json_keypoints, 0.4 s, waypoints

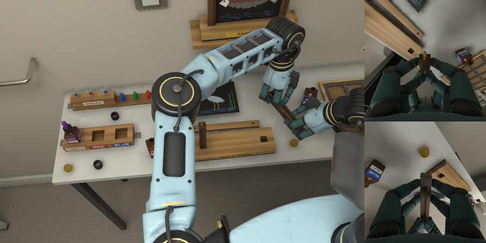R 432 -111 111, 38 36 -85, -68 73 0, 14, tips 19 -14 131, 19 16 131, -19 15 131, -19 -15 131. L 485 -66 162, -11 -10 -99, 64 -77 0, 13, tips 18 14 129, 19 -16 131, -19 -3 129, -19 6 129. Base. Camera 11 199 894, 51 1 -86, -10 -99 -7
{"right": {"points": [386.3, -153.8, 213.7, 443.3, -123.6, 111.1, 420.0, -98.8, 111.1], "thumb": [18.7, -14.0, 130.7], "index": [18.6, 16.2, 130.8], "middle": [-18.6, 14.8, 130.6], "ring": [-18.6, -15.5, 130.9]}, "left": {"points": [498.7, -53.9, 280.5, 495.9, -78.7, 162.0, 474.5, -53.2, 161.8], "thumb": [18.4, 13.9, 129.4], "index": [18.6, -15.6, 130.5], "middle": [-18.6, -3.3, 128.5], "ring": [-18.6, 6.4, 128.6]}, "base": [0.0, 0.0, 0.000]}

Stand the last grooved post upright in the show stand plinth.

{"right": {"points": [386.2, -153.5, 213.8, 449.4, -129.9, 111.2, 413.4, -91.7, 111.2], "thumb": [18.7, -25.2, 131.0], "index": [18.6, 26.1, 131.2], "middle": [-18.6, 24.7, 131.0], "ring": [-18.6, -25.6, 131.1]}, "left": {"points": [498.7, -54.0, 280.7, 491.8, -73.9, 162.2, 478.9, -58.5, 162.0], "thumb": [18.5, -7.4, 118.8], "index": [18.6, 20.2, 108.6], "middle": [-18.6, 24.4, 107.8], "ring": [-18.6, -22.5, 108.5]}, "base": [-0.1, -0.1, 0.000]}
